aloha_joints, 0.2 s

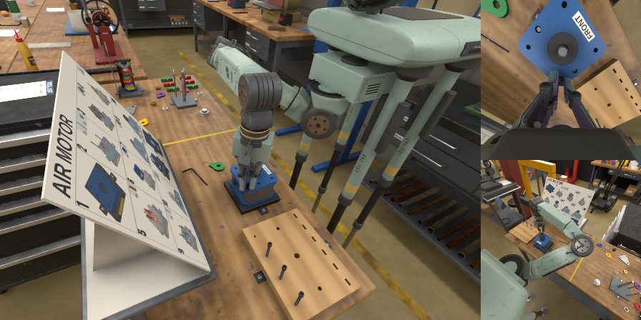R joints 47 112 -68 122 -60 95 34, 561 128 80, 0 0 -100, -73 69 0, 9. Torso joints 613. Base. Camera 812 504 524, -39 -66 -64, -89 46 7
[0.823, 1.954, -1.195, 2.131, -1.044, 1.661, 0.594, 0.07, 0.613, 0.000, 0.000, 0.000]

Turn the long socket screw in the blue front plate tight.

[0.833, 1.970, -1.201, 2.126, -1.039, 1.649, 1.090, 0.04, 0.613, 0.000, 0.000, 0.000]
